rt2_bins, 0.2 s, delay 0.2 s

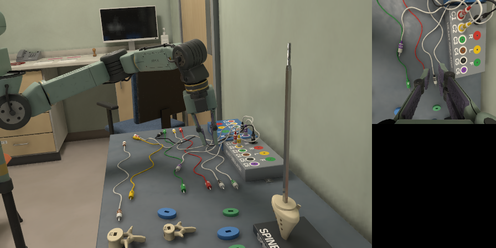R 800 -161 880, 18 6 -98, 97 -15 17, 19. Base. Camera 608 -1082 1221, 13 94 -30, 99 -16 -6

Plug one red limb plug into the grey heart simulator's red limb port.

0 123 117 108 120 139 138 215 128 128 128
